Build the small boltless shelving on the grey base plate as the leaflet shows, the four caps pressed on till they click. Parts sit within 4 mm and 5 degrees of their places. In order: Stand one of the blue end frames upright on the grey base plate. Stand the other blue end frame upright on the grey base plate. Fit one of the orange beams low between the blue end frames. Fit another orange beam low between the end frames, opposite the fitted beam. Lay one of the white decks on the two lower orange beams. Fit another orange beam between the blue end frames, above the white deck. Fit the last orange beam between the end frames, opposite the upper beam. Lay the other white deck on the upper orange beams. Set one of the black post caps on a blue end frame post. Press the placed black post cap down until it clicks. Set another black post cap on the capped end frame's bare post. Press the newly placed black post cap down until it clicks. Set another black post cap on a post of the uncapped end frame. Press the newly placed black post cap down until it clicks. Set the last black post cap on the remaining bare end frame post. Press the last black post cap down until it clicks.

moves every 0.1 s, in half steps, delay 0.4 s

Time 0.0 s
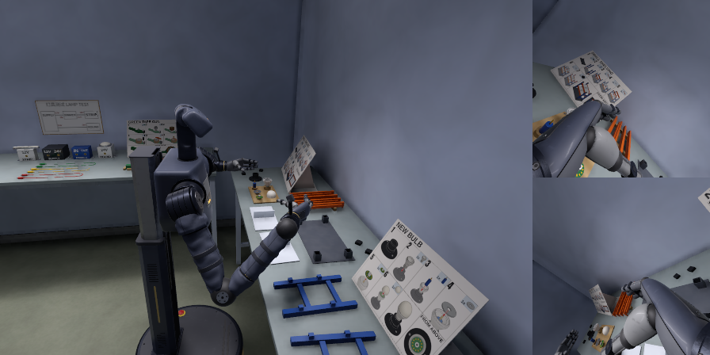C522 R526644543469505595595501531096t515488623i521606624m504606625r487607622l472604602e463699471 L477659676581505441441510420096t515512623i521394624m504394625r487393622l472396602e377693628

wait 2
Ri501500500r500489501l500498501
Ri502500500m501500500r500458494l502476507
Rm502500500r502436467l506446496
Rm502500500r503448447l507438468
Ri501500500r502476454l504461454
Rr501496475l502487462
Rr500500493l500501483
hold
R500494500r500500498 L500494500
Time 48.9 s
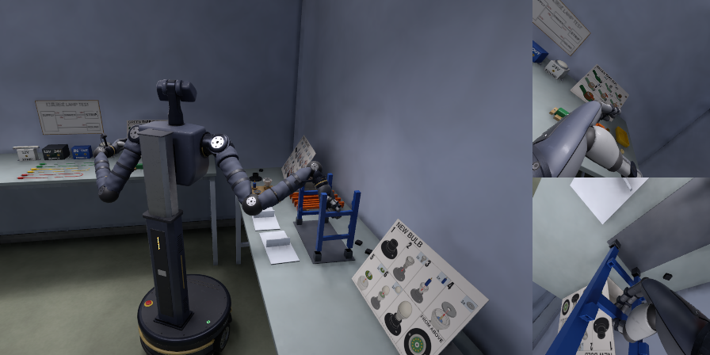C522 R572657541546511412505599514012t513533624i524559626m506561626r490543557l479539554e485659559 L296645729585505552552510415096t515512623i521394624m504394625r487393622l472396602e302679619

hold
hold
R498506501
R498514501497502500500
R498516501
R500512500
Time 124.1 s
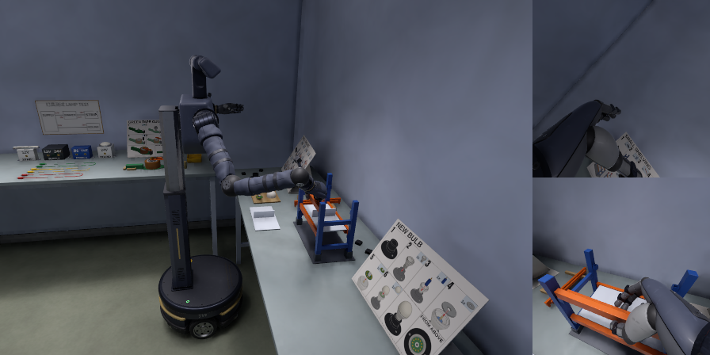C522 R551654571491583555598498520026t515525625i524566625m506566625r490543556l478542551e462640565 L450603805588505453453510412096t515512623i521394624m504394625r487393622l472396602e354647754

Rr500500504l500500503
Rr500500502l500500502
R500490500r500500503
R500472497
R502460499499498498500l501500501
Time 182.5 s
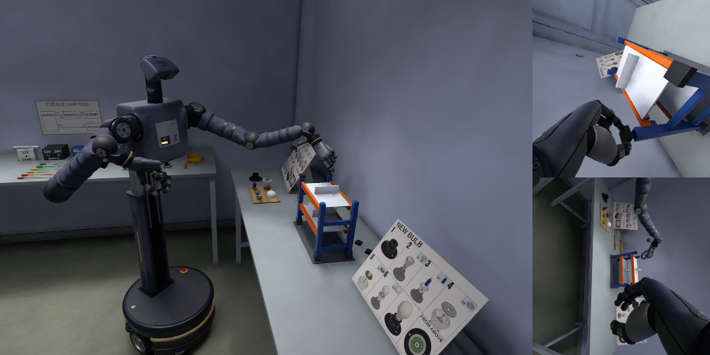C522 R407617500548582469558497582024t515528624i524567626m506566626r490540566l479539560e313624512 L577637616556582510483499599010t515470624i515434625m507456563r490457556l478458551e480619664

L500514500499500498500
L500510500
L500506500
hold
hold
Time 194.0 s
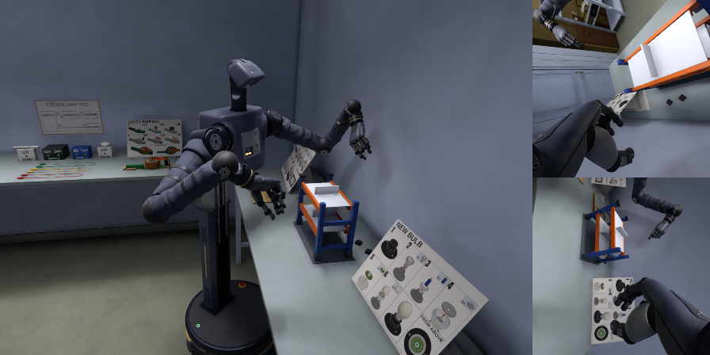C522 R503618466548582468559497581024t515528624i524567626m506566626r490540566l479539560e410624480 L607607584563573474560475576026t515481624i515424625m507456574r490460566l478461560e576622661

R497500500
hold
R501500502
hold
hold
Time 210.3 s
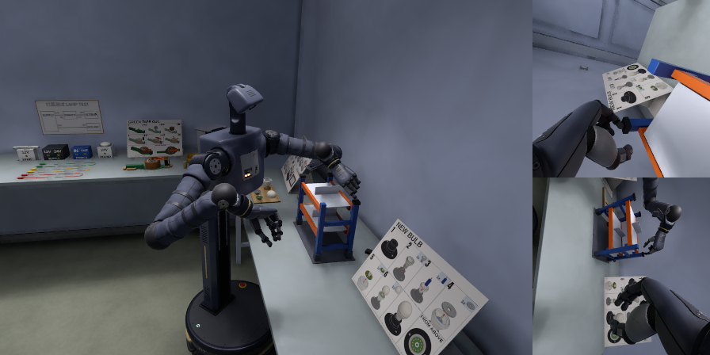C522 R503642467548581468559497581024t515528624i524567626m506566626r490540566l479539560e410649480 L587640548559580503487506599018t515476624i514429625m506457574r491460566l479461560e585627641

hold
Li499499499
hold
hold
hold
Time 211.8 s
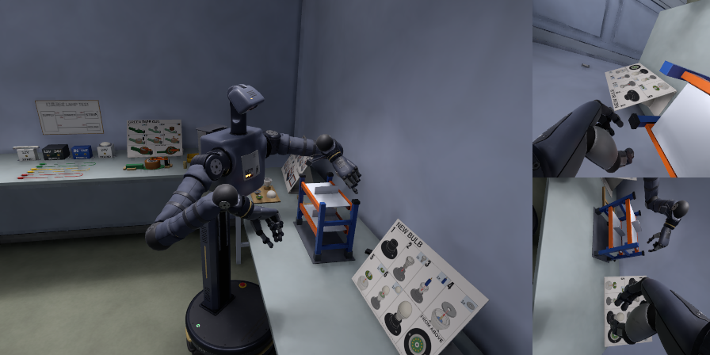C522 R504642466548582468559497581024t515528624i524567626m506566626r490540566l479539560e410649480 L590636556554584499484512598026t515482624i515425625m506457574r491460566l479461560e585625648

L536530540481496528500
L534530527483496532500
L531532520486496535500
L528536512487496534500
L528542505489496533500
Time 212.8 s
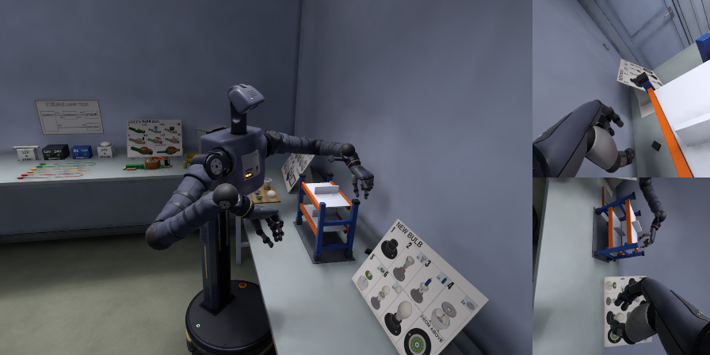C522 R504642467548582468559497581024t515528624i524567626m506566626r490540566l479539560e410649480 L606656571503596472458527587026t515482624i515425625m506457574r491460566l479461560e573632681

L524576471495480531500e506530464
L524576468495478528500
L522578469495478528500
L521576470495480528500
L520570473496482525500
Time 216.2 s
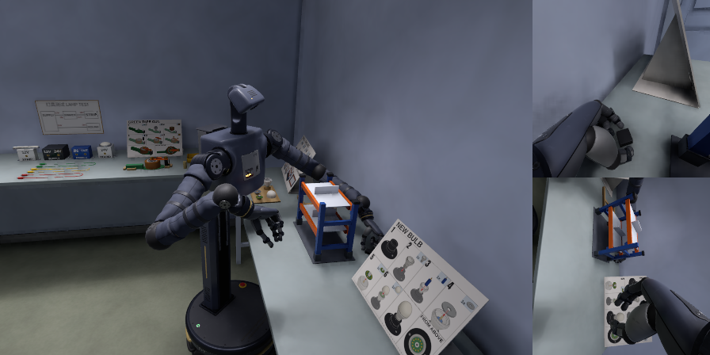C522 R504642466548582468559497581024t515528624i524567626m506566626r490540566l479539560e410649480 L616709553465582454420500561019t515477624i515429625m506457574r491460566l479461560e571658656

Lt500495500i500505500
Lt500497499i500503499
Lt500491497i501509497m500500498r499500498l500500498
Lt501485495i502515495m500500497r500500497l500500497
Lt501483495i502516495m500500497l501500497
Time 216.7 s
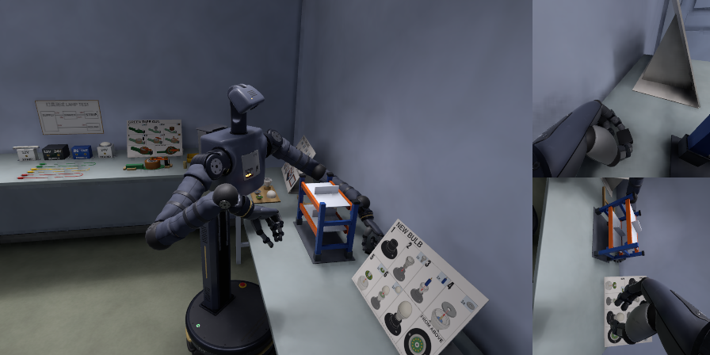C522 R504642466548582468559497581024t515528624i524567626m506566626r490540566l479539560e410649480 L616709553465582454420500561012t515472625i515434626m506457574r491460566l479461560e571658656

L500490500i502516495m500500497r500500497l501500497
L498472501m500500497r500500497
L497446502498502497500m500500497l500500498e511476519
L491424504497506492500m500500497r500500497l500500498e513468528
L486410508495512486500e510466535
L481404511494516482500m500500497r500499497l500499498
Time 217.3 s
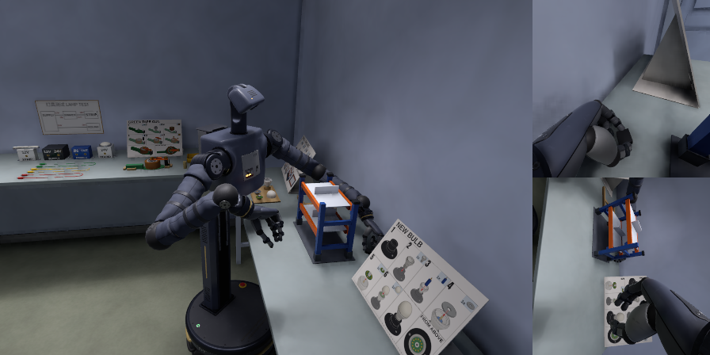C522 R504642466548582468559497581024t515528624i524567626m506566626r490540566l479539560e410649480 L616708553465582454420500561010t515471624i515436625m506456571r490460562l479461556e571657657

L478402513492520479500
L474402516491522477500m500500497l500499498
L474402516491522477500m500500497r499499499
L473402514491524477500
L473404514490524480500
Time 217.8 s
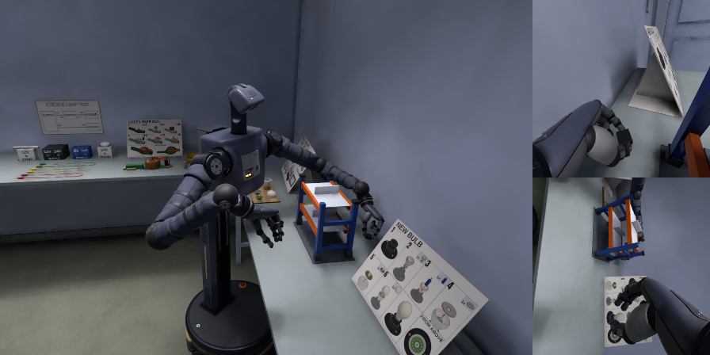C522 R504642466548582468559497581024t515528624i524567626m506566626r490540566l479539560e410649480 L612683555472584454429514569010t515471624i515436625m506456566r491459558l479460553e574648666

L472404513490526483500m500499499r500499499l500499499
L470408509490528490500
L467414506492528496500
L467424502492528503500e510484490
L467438494493528510500e512490479
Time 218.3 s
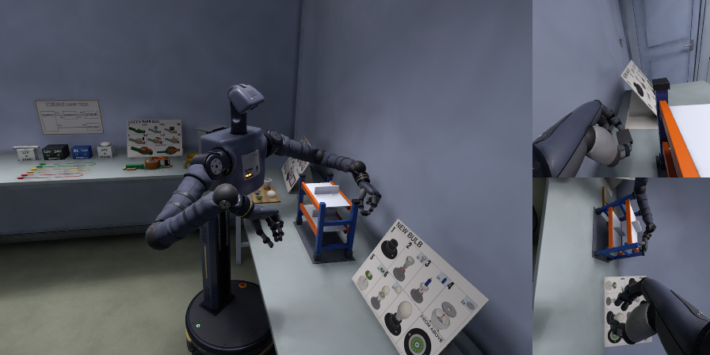C522 R504642466548582468559497581024t515528624i524567626m506566626r490540566l479539560e410649480 L605655559479585452451534581010t515471624i515436625m506456563r490459557l478459552e574640674

L464452487496526515500
L455460478500524517500
L442468470506520515500
L429478459511518512500
L419484452515516511500
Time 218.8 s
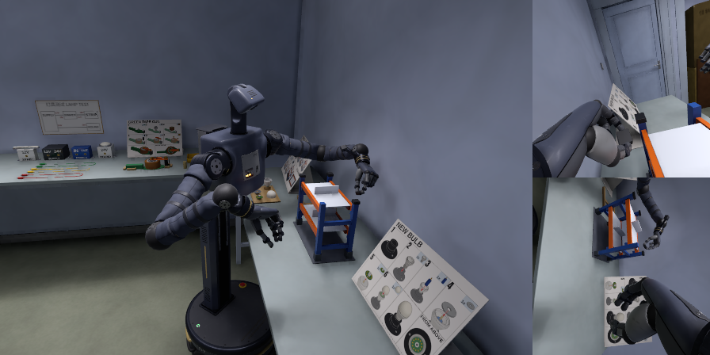C522 R504642466548582468559497581024t515528624i524567626m506566626r490540566l479539560e410649480 L596637559466581453470538587011t515471624i515436625m507455562r490458556l478459551e577637670

L415490450520512510500
L416492447524506510500
L418494448529502506500e517464431
L429498455527502503500e512466435
L443504465521500502500e506478447
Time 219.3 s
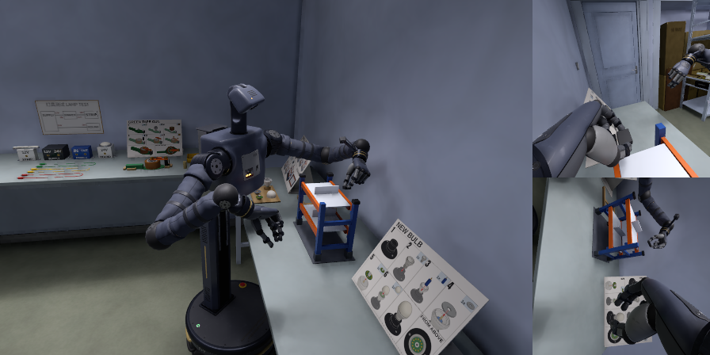C522 R504642466548582468559497581024t515528624i524567626m506566626r490540566l479539560e410649480 L574630548447580470483524595011t515471624i515436625m507455562r490458556l478459551e582634655

L461516476514500502500e502490464
L479526488507500500500
L492528496503500500500
L499524498
L500514500
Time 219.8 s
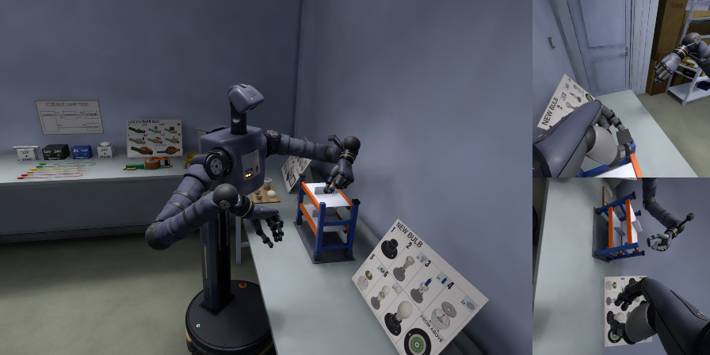C522 R504642466548582468559497581024t515528624i524567626m506566626r490540566l479539560e410649480 L557631537444582489484502599011t515471624i515436625m507455562r490458556l478459551e585628639

hold
hold
hold
hold
hold
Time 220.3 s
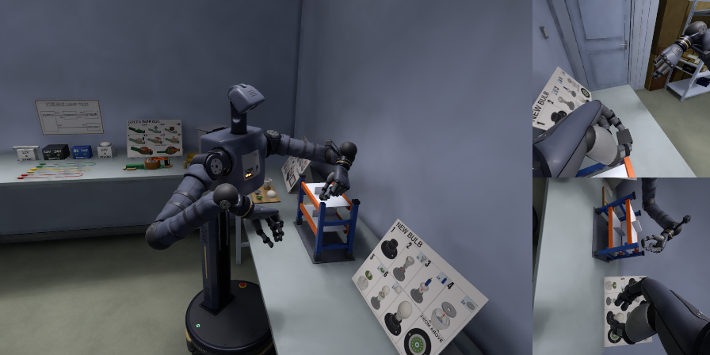C522 R504642466548582468559497581024t515528624i524567626m506566626r490540566l479539560e410649480 L555636537443582490484501599011t515471624i515436625m507455562r490458556l478459551e584630639

L500510500497498500500
L497520500496498498500
L497522500
L500518500497500500500
L500514500
L500510500
L500506500
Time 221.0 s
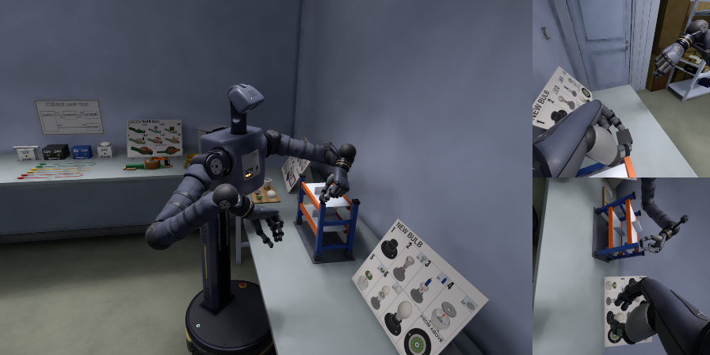C522 R504642466548582468559497581024t515528624i524567626m506566626r490540566l479539560e410649480 L555640537444582488483503598011t515471624i515436625m507455562r490458556l478459551e584632640

hold
hold
hold
hold
Lt501492498i501508498
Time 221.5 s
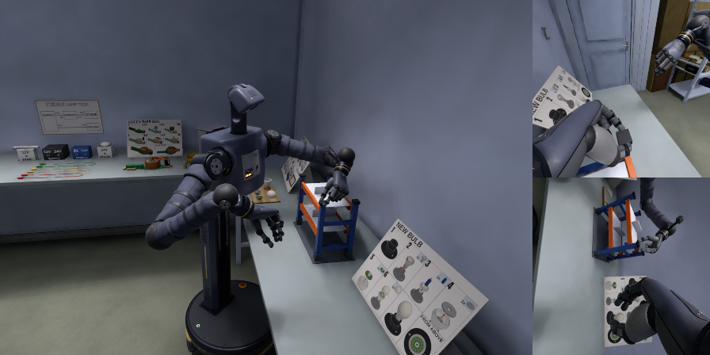C522 R504642466548582468559497581024t515528624i524567626m506566626r490540566l479539560e410649480 L556642537444582487483504598011t515471624i515436625m507455562r490458556l478459551e583633641

Lt501500500i500501500
Lt500502500i500498500
Lt500503500i500497500
Lt500503500i500497500
hold
Li500498500m500501504r500500503l500500502
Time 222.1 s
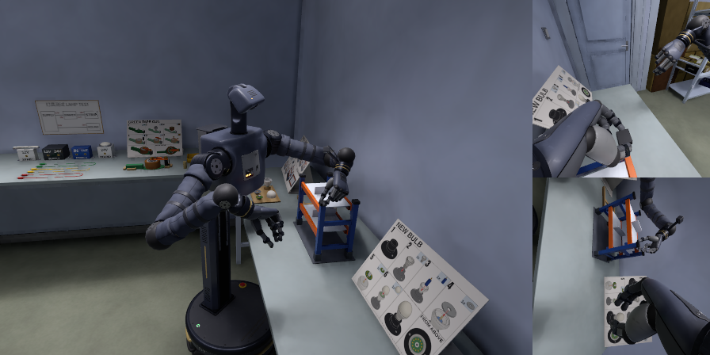C522 R504642466548582468559497581024t515528624i524567626m506566626r490540566l479539560e410649480 L555642537444582487483504598013t515473624i515435625m507455562r490458556l478459551e583633641

Li500498500m500501506r500501504l500501503
Lr500503505l501502506
Lm500500506r500501506l500501504
L501492502t500501500m500500505l500500502
L501480504m500500505r500499503l500500502
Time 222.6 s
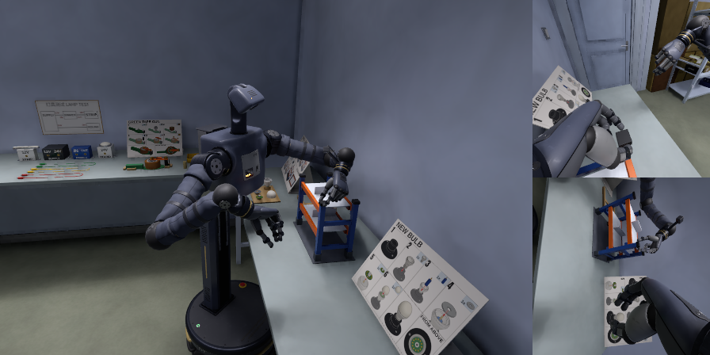C522 R504642466548582468559497581024t515528624i524567626m506566626r490540566l479539560e410649480 L555642536444582487483504598017t515476624i515431625m507456566r490458558l478459553e583633641

L499478513m500500502r500500502
L500488527m500500502r500500502
L502496530l500500502
L500500524
L500500514
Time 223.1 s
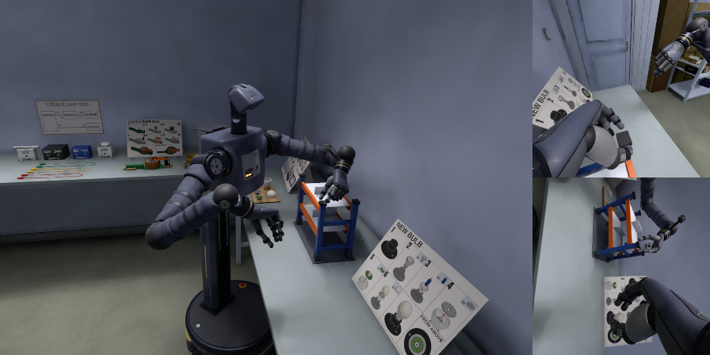C522 R504642466548582468559497581024t515528624i524567626m506566626r490540566l479539560e410649480 L555639538444582487483504598018t514476624i515430625m507457573r490459565l478460557e584632642

Ll501500501
hold
hold
hold
hold
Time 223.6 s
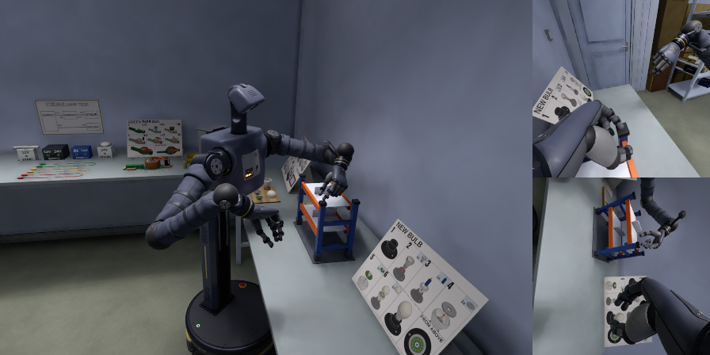C522 R504642466548582468559497581024t515528624i524567626m506566626r490540566l479539560e410649480 L556638543444582487483504598018t514477624i515430625m507457574r490459566l478461559e583632647

L498512501
L496522501
L496526501
L493534500
L490538500i499498501
L491542501507502500500
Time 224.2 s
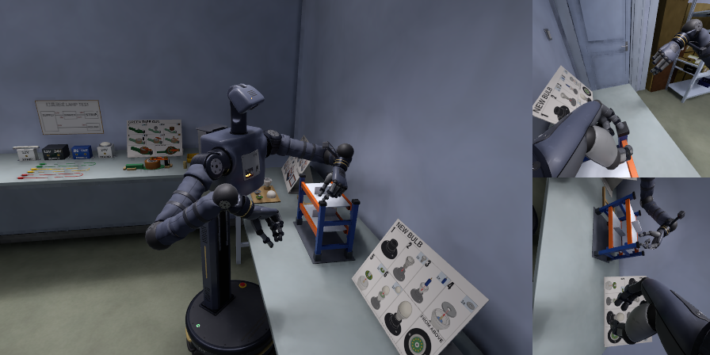C522 R504642467548582468559497581024t515528624i524567626m506566626r490540566l479539560e410649480 L555640543444582486482505598018t514477624i516431625m507457574r490459566l479461560e583633647

L493542500
L496540501i497497501
L498530501
L501518502i497496502
L501506502i496497502
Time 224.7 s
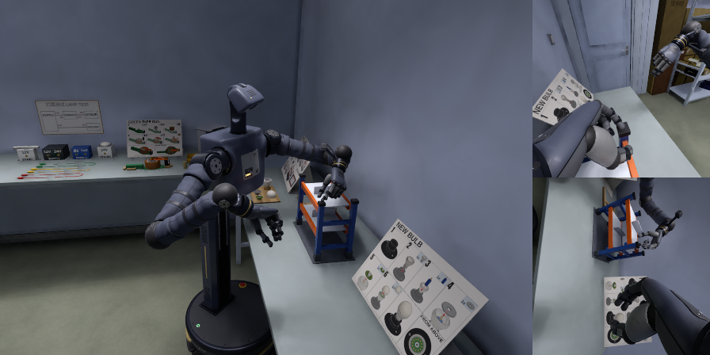C522 R504642467548581468559497581024t515528624i524567626m506566626r490540566l479539560e410649480 L555640543445582483482509598017t514477624i517432624m507457574r490459566l479461560e583634648

L498498501i496497501
L498496501
L500494500i498499500
hold
Li501502499
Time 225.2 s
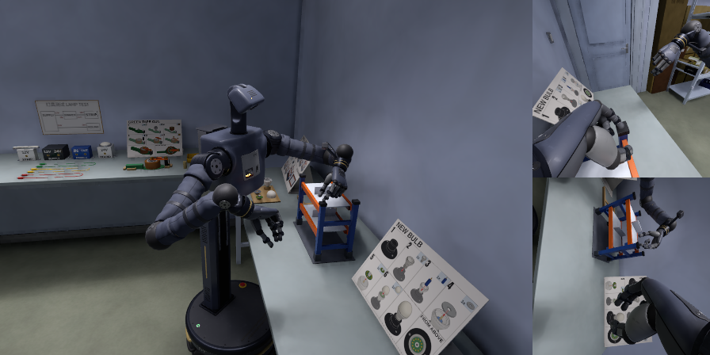C522 R504642466548582468559497581024t515528624i524567626m506566626r490540566l479539560e410649480 L555639543445582486483505598019t514477624i514428626m507457574r490459566l479461560e583633647

hold
Li501502499
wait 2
L504480502t501505500i500495500
L505462507e506474501
L494454512
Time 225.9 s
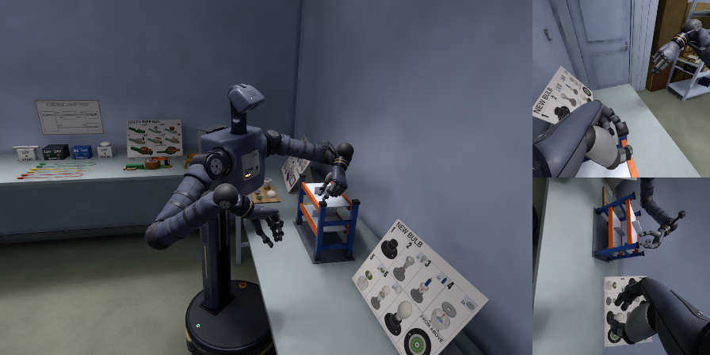C522 R504642466548582468559497581024t515528624i524567626m506566626r490540566l479539560e410649480 L555639543445582487483504598019t514477624i515429625m507457574r490459566l479461560e583632647

L480452517
L461448525
L450448530
L455454530
L463464524
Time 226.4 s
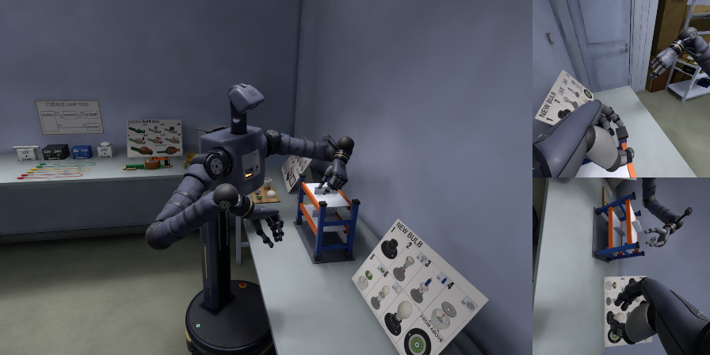C522 R504642466548582468559497581024t515528624i524567626m506566626r490540566l479539560e410649480 L553628546445582487483504598026t515481624i515425625m507457574r490459566l479461560e585627647

L474474516
L484484509
hold
L498498501
hold
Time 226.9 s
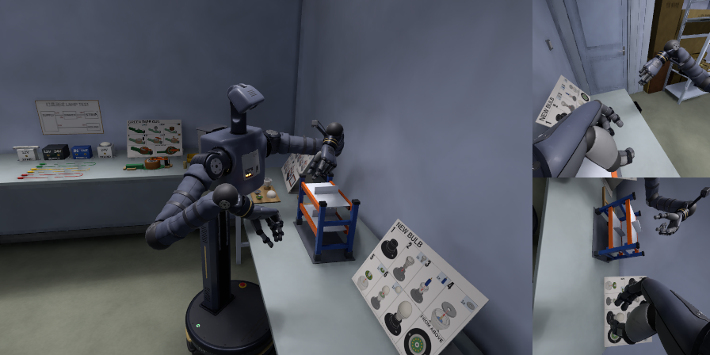C522 R504642466548582468559497581024t515528624i524567626m506566626r490540566l479539560e410649480 L543618552445582487483504598026t515482624i515425625m507457574r490459566l479461560e585621649

hold
hold
hold
hold
hold
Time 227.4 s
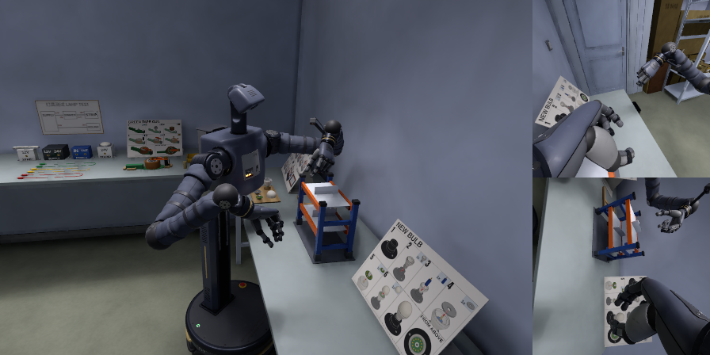C522 R504642466548582468559497581024t515528624i524567626m506566626r490540566l479539560e410649480 L542617553445582487483504598026t515482624i515425625m507457574r490459566l479461560e585621649

hold
hold
hold
hold
hold
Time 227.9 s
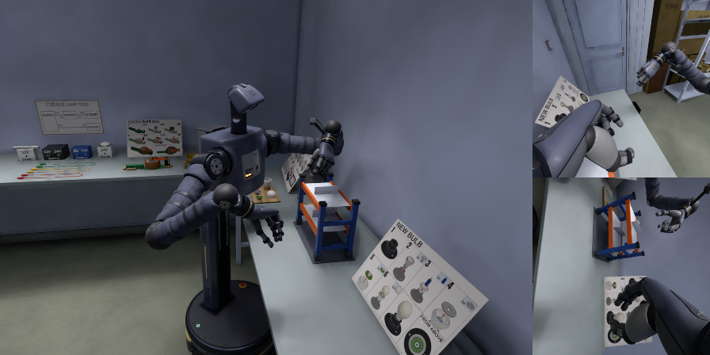C522 R504642466548582468559497581024t515528624i524567626m506566626r490540566l479539560e410649480 L542617553445582487483504598026t515482624i515425625m507457574r490459566l479461560e585621649

done
